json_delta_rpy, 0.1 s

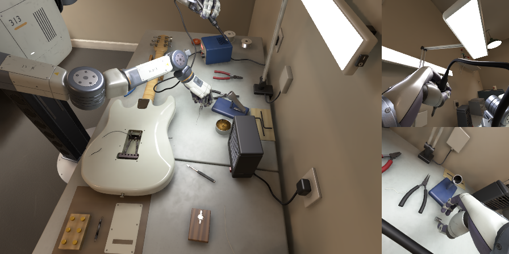R 645 155 43, 0 1 -100, 100 1 0, 28, tips 15 25 124, 24 68 125, 6 68 125, -10 40 66, -21 39 60. L 594 355 316, 27 -93 -24, -48 9 -87, 0, tips 16 -41 122, 21 -48 124, 7 -45 123, -13 -57 120, -28 -46 108. Base. Camera 806 -482 716, -19 58 -79, 95 31 0

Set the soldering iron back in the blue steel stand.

{"right": {"position": {"x": 0.2, "y": 0.1, "z": -4.5}}}
